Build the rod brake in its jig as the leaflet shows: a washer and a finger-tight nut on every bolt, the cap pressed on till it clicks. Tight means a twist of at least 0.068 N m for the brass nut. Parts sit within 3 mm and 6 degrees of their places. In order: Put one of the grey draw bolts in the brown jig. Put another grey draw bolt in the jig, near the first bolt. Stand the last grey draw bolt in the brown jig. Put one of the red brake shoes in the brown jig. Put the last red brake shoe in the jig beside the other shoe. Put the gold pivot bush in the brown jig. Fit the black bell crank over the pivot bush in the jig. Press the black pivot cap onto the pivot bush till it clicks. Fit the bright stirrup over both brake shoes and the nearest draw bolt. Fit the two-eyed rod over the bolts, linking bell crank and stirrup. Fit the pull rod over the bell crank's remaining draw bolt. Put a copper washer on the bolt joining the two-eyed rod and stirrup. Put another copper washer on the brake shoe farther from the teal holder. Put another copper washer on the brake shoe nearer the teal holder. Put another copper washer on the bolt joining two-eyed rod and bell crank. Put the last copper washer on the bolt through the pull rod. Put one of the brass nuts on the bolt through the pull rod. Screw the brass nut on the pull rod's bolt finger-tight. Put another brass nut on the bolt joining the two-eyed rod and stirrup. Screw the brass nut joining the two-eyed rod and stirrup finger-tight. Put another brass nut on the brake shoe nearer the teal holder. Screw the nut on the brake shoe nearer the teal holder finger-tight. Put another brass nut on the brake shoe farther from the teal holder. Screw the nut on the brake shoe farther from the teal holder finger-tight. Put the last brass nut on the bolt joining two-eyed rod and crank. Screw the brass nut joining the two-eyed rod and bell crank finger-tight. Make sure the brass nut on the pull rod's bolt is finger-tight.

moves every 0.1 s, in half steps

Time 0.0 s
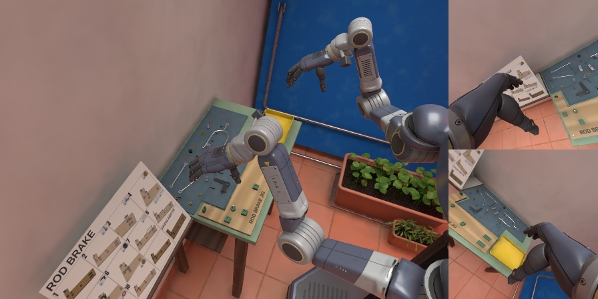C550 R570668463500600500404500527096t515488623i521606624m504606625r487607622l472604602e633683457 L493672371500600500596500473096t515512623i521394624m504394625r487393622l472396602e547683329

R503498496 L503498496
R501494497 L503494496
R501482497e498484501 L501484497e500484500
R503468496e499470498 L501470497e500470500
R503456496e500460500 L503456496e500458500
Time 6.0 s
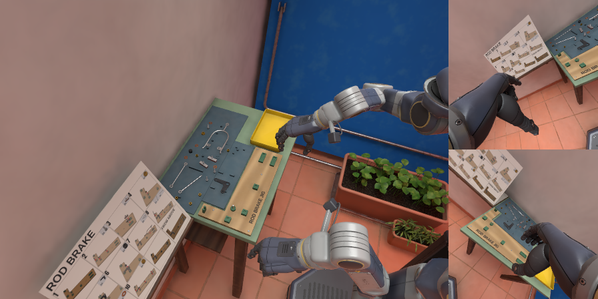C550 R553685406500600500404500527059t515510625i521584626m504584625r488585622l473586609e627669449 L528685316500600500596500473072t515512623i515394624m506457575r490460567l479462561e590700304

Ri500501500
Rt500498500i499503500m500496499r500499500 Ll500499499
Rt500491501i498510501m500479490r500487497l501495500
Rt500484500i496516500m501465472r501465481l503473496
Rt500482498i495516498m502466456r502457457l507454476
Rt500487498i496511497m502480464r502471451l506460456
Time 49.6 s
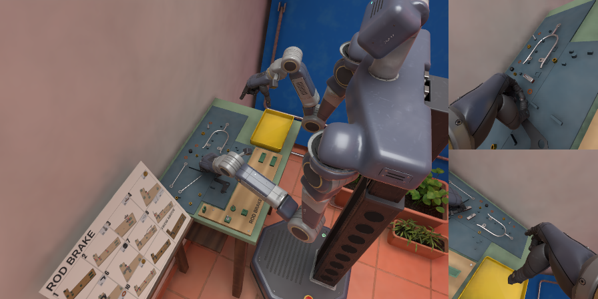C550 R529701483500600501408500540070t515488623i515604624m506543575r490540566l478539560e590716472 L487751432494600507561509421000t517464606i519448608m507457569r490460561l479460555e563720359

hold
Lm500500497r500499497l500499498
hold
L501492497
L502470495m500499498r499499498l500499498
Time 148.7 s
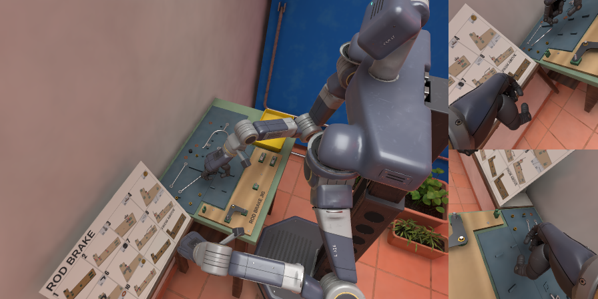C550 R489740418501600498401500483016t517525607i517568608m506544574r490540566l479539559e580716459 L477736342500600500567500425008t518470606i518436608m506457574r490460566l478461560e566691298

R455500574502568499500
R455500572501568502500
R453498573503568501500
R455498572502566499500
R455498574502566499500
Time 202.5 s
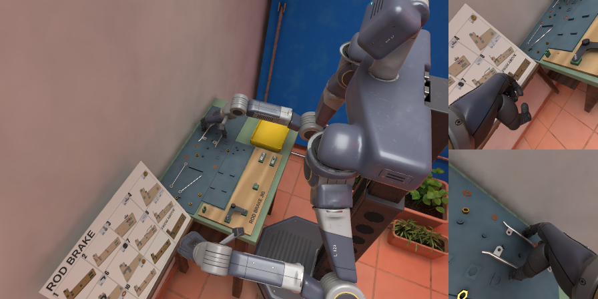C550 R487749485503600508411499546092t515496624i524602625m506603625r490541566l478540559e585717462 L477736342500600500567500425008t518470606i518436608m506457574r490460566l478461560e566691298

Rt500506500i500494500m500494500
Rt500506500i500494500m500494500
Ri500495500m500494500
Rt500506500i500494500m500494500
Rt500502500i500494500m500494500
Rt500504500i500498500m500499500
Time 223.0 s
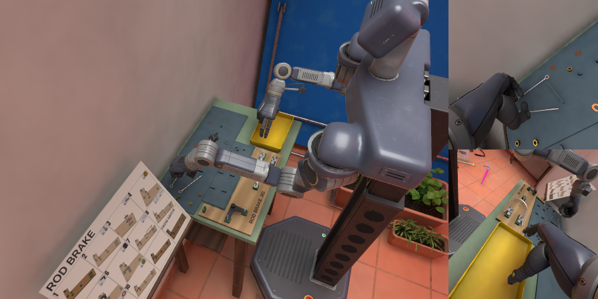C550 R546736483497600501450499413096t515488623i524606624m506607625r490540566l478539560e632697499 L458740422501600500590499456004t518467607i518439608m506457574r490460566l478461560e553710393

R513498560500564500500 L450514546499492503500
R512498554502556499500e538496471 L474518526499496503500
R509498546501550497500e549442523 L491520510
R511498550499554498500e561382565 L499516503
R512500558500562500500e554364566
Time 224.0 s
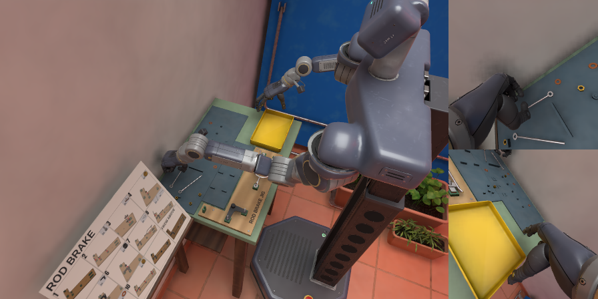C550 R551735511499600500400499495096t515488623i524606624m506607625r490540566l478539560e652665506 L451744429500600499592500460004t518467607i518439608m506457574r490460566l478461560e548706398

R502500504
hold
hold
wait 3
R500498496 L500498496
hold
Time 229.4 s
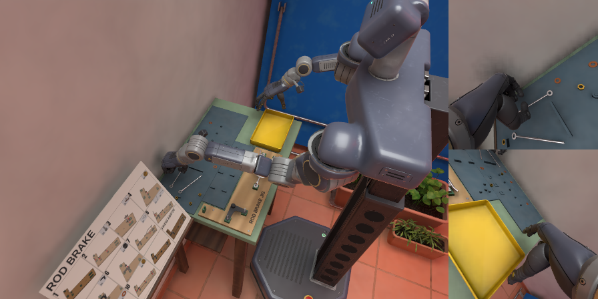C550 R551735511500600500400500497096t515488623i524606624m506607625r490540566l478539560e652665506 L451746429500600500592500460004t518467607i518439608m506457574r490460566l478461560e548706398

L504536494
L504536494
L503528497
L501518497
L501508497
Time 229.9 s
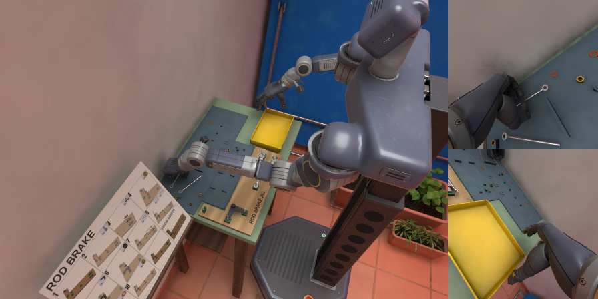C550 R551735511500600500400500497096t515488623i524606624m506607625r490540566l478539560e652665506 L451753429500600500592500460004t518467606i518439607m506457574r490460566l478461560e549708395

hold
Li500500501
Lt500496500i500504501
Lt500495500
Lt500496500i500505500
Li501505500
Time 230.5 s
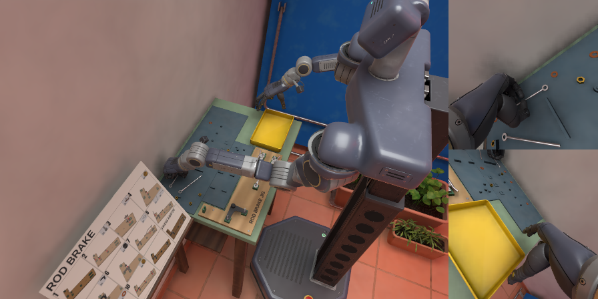C550 R551735511500600500400500497096t515488623i524606624m506607625r490540566l478539560e652665506 L451753429500600500592501460000t518462606i518443608m506457574r490460566l478461560e549708395

Li501505500
Lt500499500i501504500
Lt500498500i500504500
Lt500501500i499500500
Lt500499498i500502499r500500499l501500499
Lt501496497i501504497m500500497r500500497l501500497
Lt501494497i501505497
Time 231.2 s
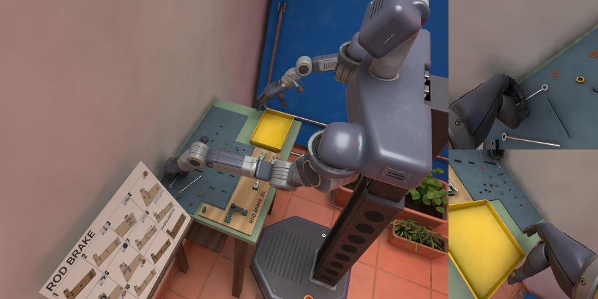C550 R551735511500600500400500497096t515488623i524606624m506607625r490540566l478539560e652665506 L451753429500600500592501460000t518462606i519447607m506457573r490460565l479461559e549708395

Lm500500497r500500497l501500497
Li501506497m500500497r500500497l501500497
L503500497m500500497
L503492497m500500497r500500497l500500498
L503478497m500500497r500500497l500500498
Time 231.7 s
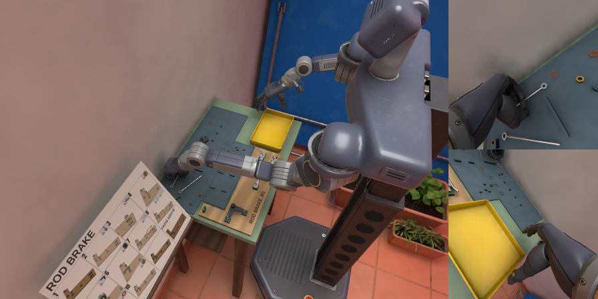C550 R551735511500600500400500497096t515488623i524606624m506607625r490540566l478539560e652665506 L451753428500600500592500460000t518462606i519447607m506457568r490460561l479461555e549708395

L505458496
L518446490502500499500i501505497m500500497r500499497l500499498e511496510
L540442481
L567452469504500498500
L594476455505500496500m500499498r499499499l500499499
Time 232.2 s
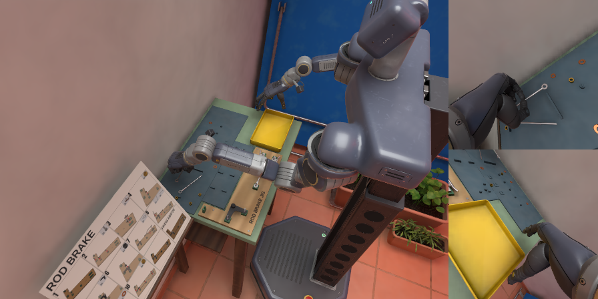C550 R551736511500600500400500497096t515488623i524606624m506607625r490540566l478539560e652665506 L460740425500600502592501460000t518462606i519447607m507457565r490459557l479460552e555710393

L604496449507500495500
L599502451507500495500
L589502455505500496500m500499499r500499499l500499499
L582498458505500496500
L580498459505500496500e485496324
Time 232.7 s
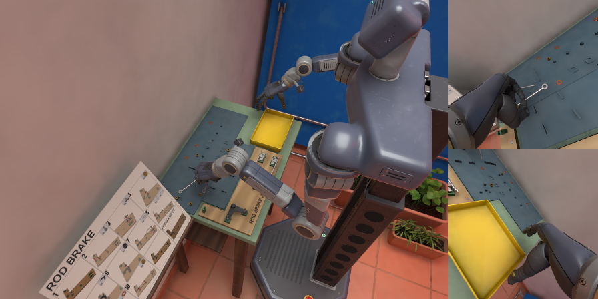C550 R551735511500600500400500497096t515488623i524606624m506607625r490540566l478539560e652665507 L485739413502600507592501460000t518462606i519447607m507455562r490458556l478458551e565720356

L583502460505500496500e485474334
L593504453507500495500e496454343
L605504450508500494500e505436350
L601502452507500495500e513430374
L587502458505500496500t500493496i501506497r500499500e519434407
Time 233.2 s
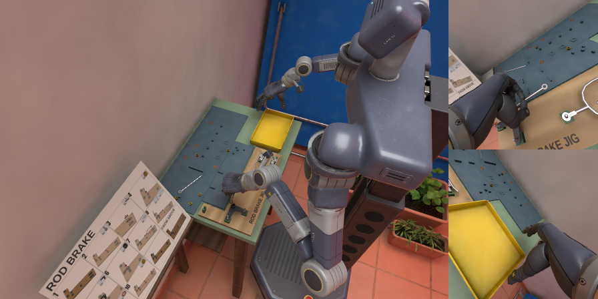C550 R551735511500600500400500497096t515488623i524606624m506607625r490540566l478539560e652665507 L510739402504599513592501460000t518462606i519447607m507455562r490458556l478458551e565706314

L562502471505500496500e518450440
L540502483e513468464
L521500489501500497500e505482482
L508500494
hold
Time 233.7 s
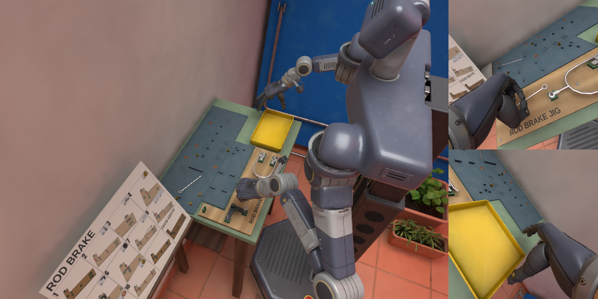C550 R551735511500600500400500497096t515488623i524606624m506607625r490540566l478539560e652665507 L520739397506599515592500460000t518462606i519447607m507455562r490457556l478458551e568698305

hold
hold
hold
L499500498
hold
L500500500
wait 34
Lt499493496
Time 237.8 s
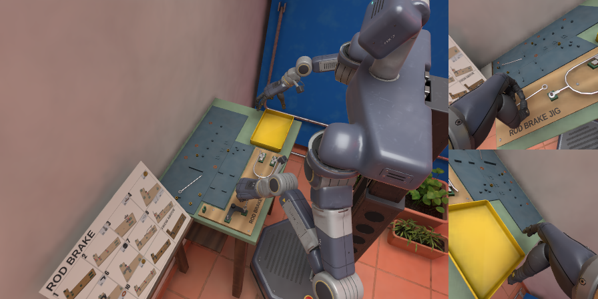C550 R551735511500600500400500497096t515488623i524606624m506607625r490540566l478539560e652665507 L520739398507599515592500460000t518462606i519447607m507455562r490457556l478458551e567698305

hold
hold
hold
hold
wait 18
L504504498501504502500
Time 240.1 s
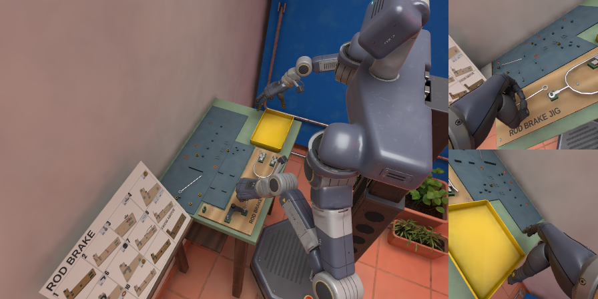C550 R551735511500600500400500497096t515488623i524606624m506607625r490540566l478539560e652665507 L520739398507599515592500460000t518462606i519447608m507455562r490457556l478458551e567698305

L504508500502508504500t499494497i501507496
L505508502502510506500
L507506501502510506500
L507508501502510506500
L505508502502508506500
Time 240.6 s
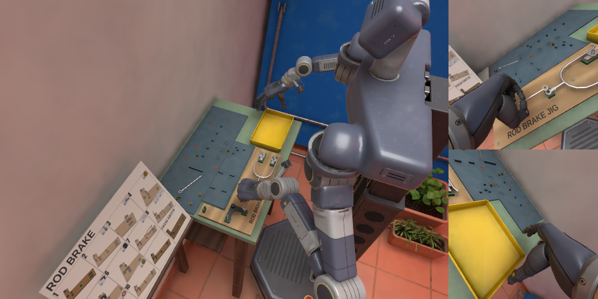C550 R551735511500600500400500497096t515488623i524606624m506607625r490540566l478539560e652665507 L521742398503599516588505452000t517462606i519448608m507455562r490457556l478458551e567695302

L503506501
L502506499
L501506497
L501506497
L501508497
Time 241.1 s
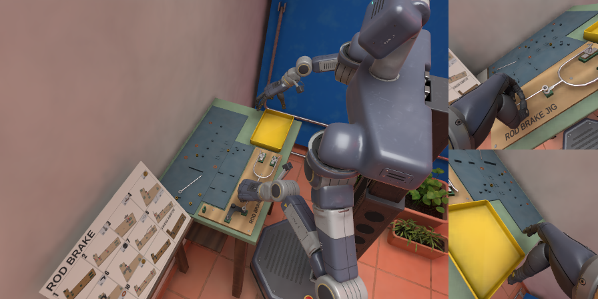C550 R551735511500600500400500497096t515488623i524606624m506607625r490540566l478539560e652665507 L522743399502599517587506451000t517462606i519448608m507455562r490457556l478458551e567695301

L501512497
L501518497
L501522497
L500524496
L500528496497500499500t501493498i501506498
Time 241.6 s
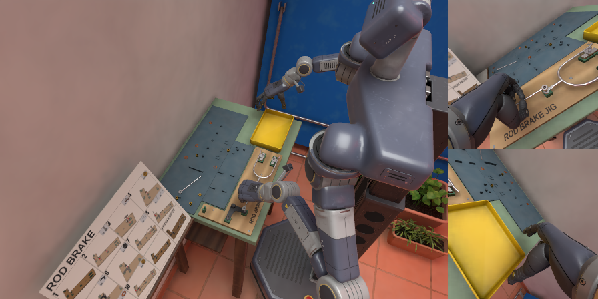C550 R552735511500600500400500497096t515488623i524606624m506607625r490540566l478539560e652665507 L522744399502598518587507451000t517462604i519447606m507455562r490457556l478458551e568694302

hold
L500526496
hold
hold
hold
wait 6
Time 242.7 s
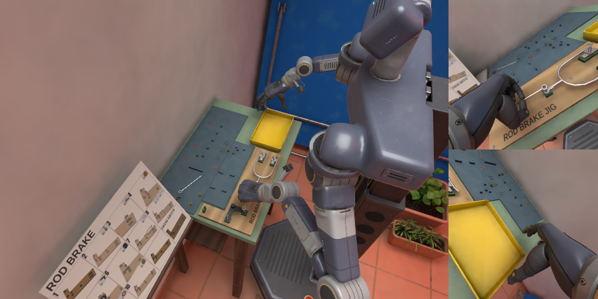C550 R552735511499600500400499497096t515488623i524606624m506607625r490540566l478539560e652665507 L522744399501598518587508451000t517462603i519447605m507455562r490457556l478458551e568695302

hold
hold
L500518496
L500510496
L500504496e491500499
L500496496e490498498
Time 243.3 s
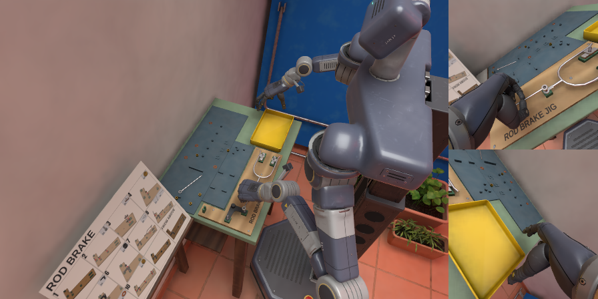C550 R551735511500600500400500497096t515488623i524606624m506607625r490540566l478539560e652665507 L522744399502599517587507451000t517462605i519447607m507455562r490457556l478458551e567695301

L498490496
L499484498
L502482499
L502484499
L496490495
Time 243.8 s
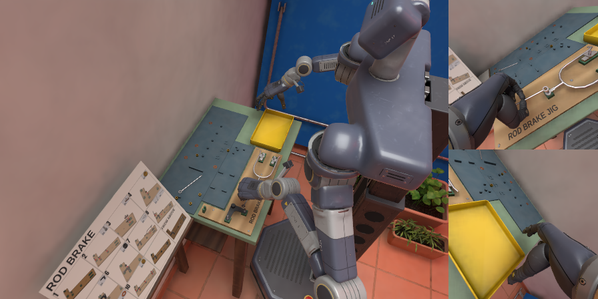C550 R551735511500600500400500497096t515488623i524606624m506607625r490540566l478539560e652665507 L522740398502599516587506451000t517461606i519447608m507455562r490457556l478458551e567695301

L490496491
L492498492
hold
hold
L500500500
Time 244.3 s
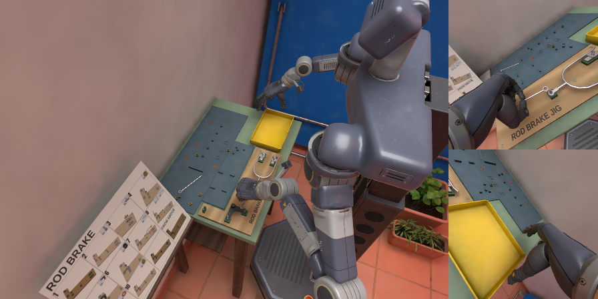C550 R551735511500600500400500497096t515488623i524606624m506607625r490540566l478539560e652665507 L520739397502599516587506451000t517461606i519447608m507455562r490457556l478458551e567694301

hold
hold
hold
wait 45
Lt502493497i502507496
hold
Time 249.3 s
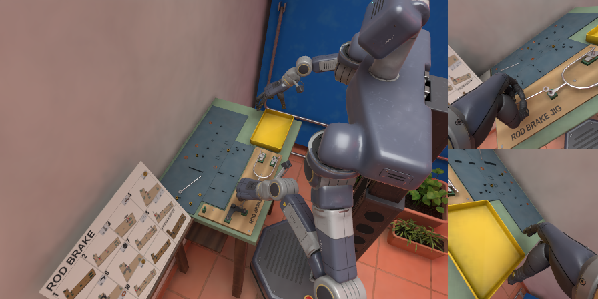C550 R551735511500600500400500497096t515488623i524606624m506607625r490540566l478539560e652665507 L520739398502599516587506451000t517461606i519447608m507455562r490457556l478458551e566694301

hold
hold
hold
hold
hold
L504506500503498501500
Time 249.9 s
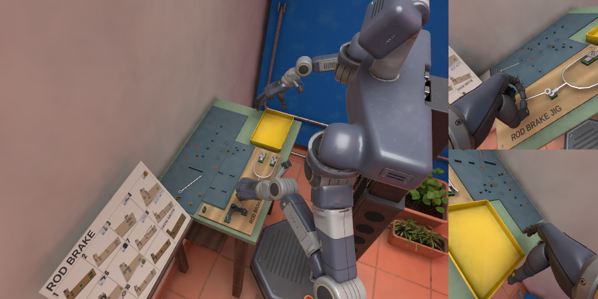C550 R551735511500600500400500497096t515488623i524606624m506607625r490540566l478539560e652665507 L520739398502599517587507451000t518461606i522447608m507455562r490457556l478458551e566694301

L508512503505494502500
L510512502506490504500
L509510505506492504500
L505510502
L502508499502498499500
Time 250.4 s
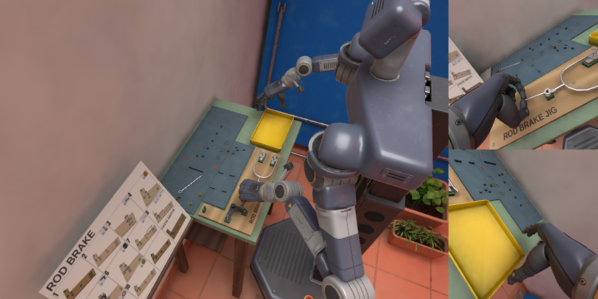C550 R551735511500600500400500497096t515488623i524606624m506607625r490540566l478539560e652665507 L522743399499598521589510456000t518461606i522447608m507455562r490457556l478458551e572694302

L501506497
L502506499
L502508499
L501510497
L499510498
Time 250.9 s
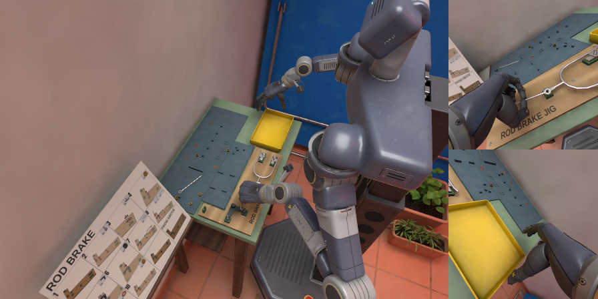C550 R551735511500600500400500497096t515488623i524606624m506607625r490540566l478539560e652665507 L522745399499598521590510457000t518461606i522447608m507455562r490457556l478458551e572694302

L499510498
L499510498
L502510499
L502506499
Lt502493496i499507495
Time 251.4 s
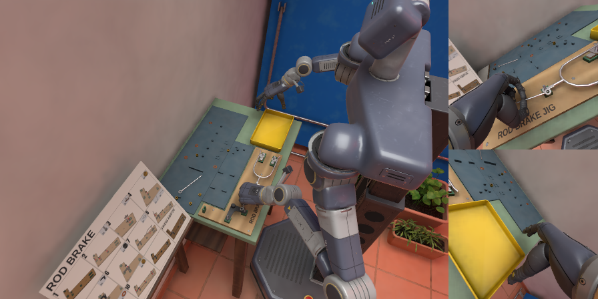C550 R551735511500600500400500497096t515488623i524606624m506607625r490540566l478539560e652665507 L522747399499598521590510457000t518461606i522447608m507455562r490457556l478458551e573695302

hold
hold
hold
hold
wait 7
L499492498
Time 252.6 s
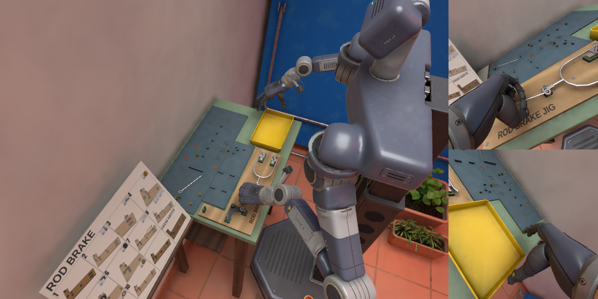C550 R551735511500600500400500497096t515488623i524606624m506607625r490540566l478539560e652665507 L522747399499598521590510457000t518461606i520447608m507455562r490457556l478458551e573695302

L499484498e492496497
L502482499e491496495
L502482499
L502482499
L500480500
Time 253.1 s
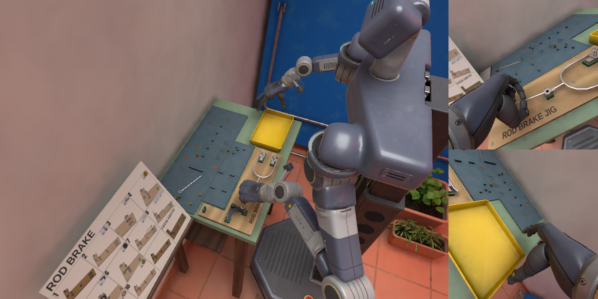C550 R551735511500600500400500497096t515488623i524606624m506607625r490540566l478539560e652665507 L522743399499598521590510457000t518461606i520447608m507455562r490457556l478458551e571694302

L499482498
L501484497
L495490493
L490496491
L493498494
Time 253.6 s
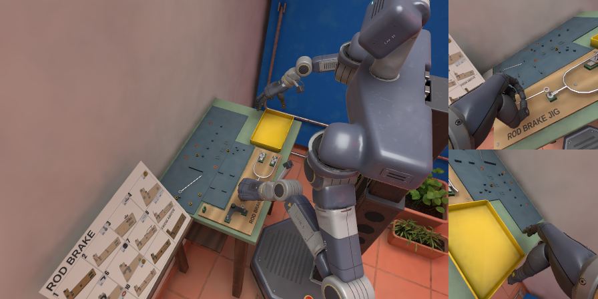C550 R551735511500600500400500497096t515488623i524606624m506607625r490540566l478539560e652665507 L520739398499598521590510457000t518461606i520447608m507455562r490457556l478458551e571693301

hold
hold
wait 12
Lt503492495i500506496
hold
hold
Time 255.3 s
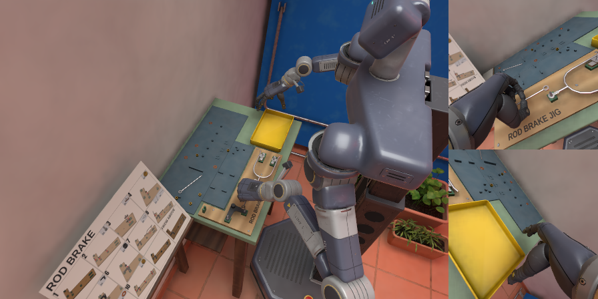C550 R551735511500600500400500497096t515488623i524606624m506607625r490540566l478539560e652665507 L520739398499598521590510457000t519461606i520447608m507455562r490457556l478458551e571693301

hold
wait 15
Lt501493495
hold
hold
hold
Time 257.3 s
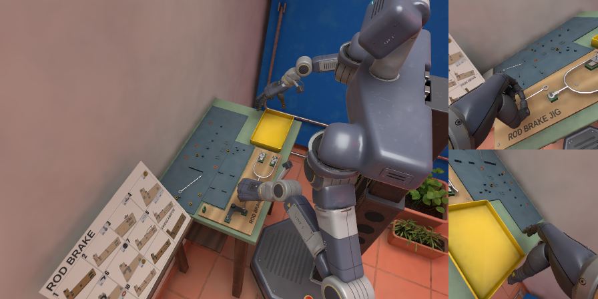C550 R551735511500600500400500497096t515488623i524606624m506607625r490540566l478539560e652665507 L520739398499598521590510457000t519462606i520447608m507455562r490457556l478458551e571693301

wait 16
Lt500493496
hold
hold
hold
L501500497501500502500
L502506499502498504500
L504510500503496503500
L507512501504496505500
